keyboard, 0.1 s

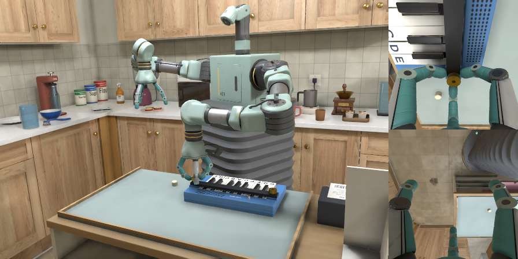R -222 228 1512, 0 100 0, 55 0 -83, 142, tips 0 -82 147, 71 41 147, -71 41 147. L -14 443 1088, 0 100 0, 7 0 -100, 31, tips 0 23 133, 20 -12 133, -20 -12 133. Base. Camera 505, -1 23 97, 100 4 0

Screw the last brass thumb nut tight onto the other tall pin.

L> q12 x5 thumb 0 -5 0 index -5 2 0 middle 3 2 0
